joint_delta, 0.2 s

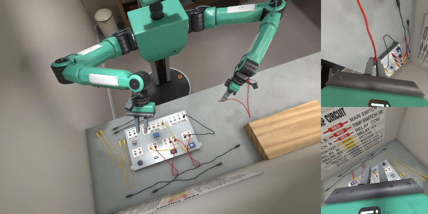R joints 126 41 -102 100 -106 89 78, 674 -255 379, 65 -27 -71, -39 -92 0, 22. L joints 117 60 -116 112 -69 51 88, 581 221 164, 25 -49 -84, 62 -59 53, 11. Torso joints 553. Base. Camera 881 -171 1033, -39 3 -92, 30 95 -10

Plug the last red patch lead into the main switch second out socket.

L510398489510381458589490 B500500500
